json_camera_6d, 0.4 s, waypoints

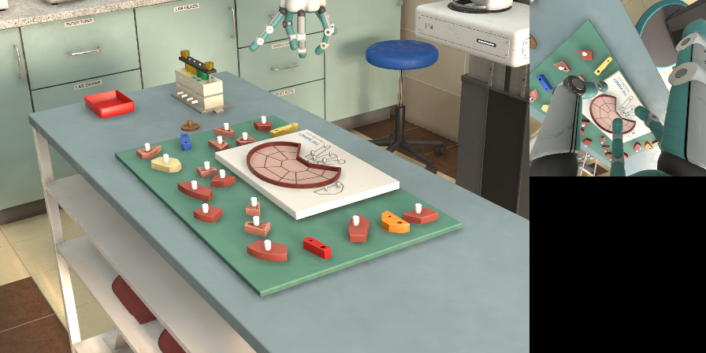R 89 -299 1859, 4 91 42, 52 34 -79, 58, tips 0 -38 147, 112 -36 130, 22 30 146, -22 30 146, -112 -36 130. Base. Camera 1586, -4 -91 -42
{"arm": {"position": [0.089, -0.299, 1.859], "rotation": [0.855, -0.252, 0.453, 0.517, 0.340, -0.786], "gripper": 0.058, "thumb": [0.000, -0.038, 0.147], "index": [0.112, -0.036, 0.130], "middle": [0.022, 0.030, 0.146], "ring": [-0.022, 0.030, 0.146], "little": [-0.112, -0.036, 0.130]}, "base": [0.000, 0.000, 0.000]}

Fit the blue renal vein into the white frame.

{"arm": {"position": [0.091, -0.266, 1.874], "rotation": [0.855, -0.251, 0.454, 0.517, 0.340, -0.786], "gripper": 0.058, "thumb": [0.000, -0.038, 0.147], "index": [0.113, -0.036, 0.128], "middle": [0.022, 0.030, 0.146], "ring": [-0.022, 0.030, 0.146], "little": [-0.113, -0.037, 0.128]}, "base": [0.000, 0.000, 0.000]}
